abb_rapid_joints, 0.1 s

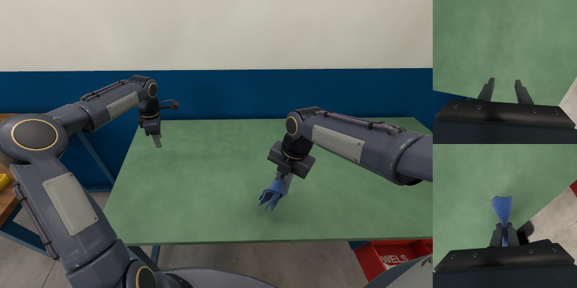R joints -32 21 -15 101 -15 66 54, 423 -129 1002, 0 0 -100, -49 -87 0, 10. L joints 31 38 41 72 -44 82 -58, 543 330 982, 0 0 -100, -94 -34 0, 45. Torso joints 484. Base. Camera 54 16 1500, 69 12 -71, 17 -99 0
T_ROB_R: MoveAbsJ [-31.9,20.6,-14.8,101.2,-15.2,65.6,54.4], vmax, fine, tool0;
T_ROB_R: g_MoveTo 10.2;
T_ROB_L: MoveAbsJ [30.8,37.8,40.9,72.0,-44.1,82.3,-58.1], vmax, fine, tool0;
T_ROB_L: g_MoveTo 44.6;
Set_torso [484.0];
Set_base [0.0,0.0,0.0];

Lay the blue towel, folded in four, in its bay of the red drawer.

T_ROB_R: MoveAbsJ [-32.2,20.6,-14.9,101.2,-15.2,65.7,55.1], vmax, fine, tool0;
T_ROB_R: g_MoveTo 5.9;
T_ROB_L: MoveAbsJ [31.1,37.7,40.9,72.2,-44.1,82.1,-58.2], vmax, fine, tool0;
Set_base [8.3,-56.0,-4.9];
